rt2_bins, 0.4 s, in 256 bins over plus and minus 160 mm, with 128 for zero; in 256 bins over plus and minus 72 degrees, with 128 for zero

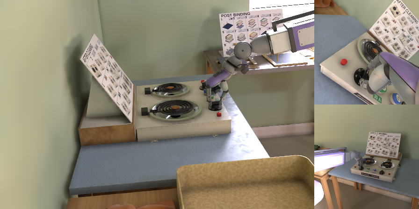R 668 6 85, 1 1 -100, 99 16 1, 7, tips 16 28 121, 15 68 123, 7 32 70, -8 28 64, -17 31 57. Base. Camera 736 1356 662, 11 -91 -39, -99 -9 -8

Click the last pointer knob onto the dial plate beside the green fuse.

0 128 128 125 128 128 128 255 128 128 128 128 128 128 128 128 128 128 128 128 128 128 128 128 128 128
